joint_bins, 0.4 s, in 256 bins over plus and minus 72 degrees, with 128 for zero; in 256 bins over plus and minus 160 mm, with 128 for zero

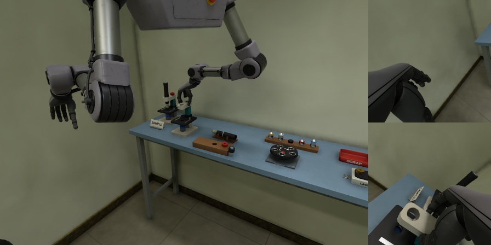R joints -29 19 117 18 -50 -2, 322 -324 180, -1 1 -100, 99 17 0, 34, tips 15 23 124, 23 72 125, 5 72 125, -12 42 56, -28 40 51. L joints -28 17 130 13 -64 3, 330 301 256, 0 -1 -100, -99 14 -1, 96, tips 15 12 123, 26 -105 124, 5 -106 125, -16 -106 122, -40 -102 103. Torso joints 681. Base. Camera -570 547 561, 67 -64 -37, -70 -71 -4

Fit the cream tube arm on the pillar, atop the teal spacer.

129 127 125 128 130 126 49 128 128 128 128 128 128 128 128 128 128 128 128 128 128 128 128 128 128 128 128 128 255 128 128 128 128 128 128 128 128 128 128 128 128 128 128 128 128 128 128 128
